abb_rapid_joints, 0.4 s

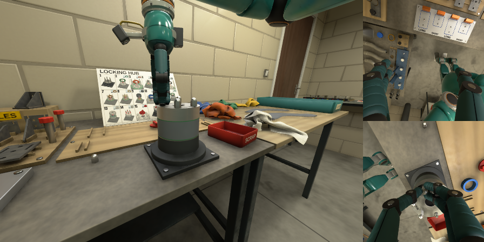R joints 106 77 -68 121 105 -92 99, 410 -201 999, 0 0 -100, 87 -49 0, 2, tips 0 -11 145, 12 9 146, -12 7 147. L joints 27 135 19 85 -44 114 -72, 339 403 1263, 0 0 -100, 0 -100 0, 126, tips 0 75 145, 12 -74 147, -12 -74 147. Torso joints 434. Base. Head -40 15. Camera 175 -60 1019, 74 -62 -26, -64 -77 0
T_ROB_R: MoveAbsJ [106.2,76.8,-68.2,121.4,105.2,-92.3,99.1], vmax, fine, tool0;
T_ROB_R: g_MoveTo 1.6;
T_ROB_R: Set_thumb [0.0,-10.6,145.4];
T_ROB_R: Set_index [11.5,8.8,146.3];
T_ROB_R: Set_middle [-11.5,7.5,146.8];
T_ROB_L: MoveAbsJ [27.4,135.0,18.9,84.9,-44.1,113.5,-72.0], vmax, fine, tool0;
T_ROB_L: g_MoveTo 126.1;
T_ROB_L: Set_thumb [0.0,75.1,145.4];
T_ROB_L: Set_index [11.5,-74.0,146.6];
T_ROB_L: Set_middle [-11.5,-74.0,146.5];
Set_torso [433.6];
Set_base [0.0,0.0,0.0];
Set_head [-40.0,15.0];

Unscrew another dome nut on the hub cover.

T_ROB_R: MoveAbsJ [102.8,76.4,-64.5,121.3,104.3,-93.8,45.5], vmax, fine, tool0;
T_ROB_R: g_MoveTo 0.0;
T_ROB_R: Set_thumb [0.0,-1.0,140.8];
T_ROB_R: Set_index [11.5,2.7,143.2];
T_ROB_R: Set_middle [-11.5,-0.1,143.2];
T_ROB_L: MoveAbsJ [27.0,135.0,18.8,85.0,-44.1,113.3,-72.1], vmax, fine, tool0;
Set_torso [434.7];
Set_base [0.0,-0.1,0.0];
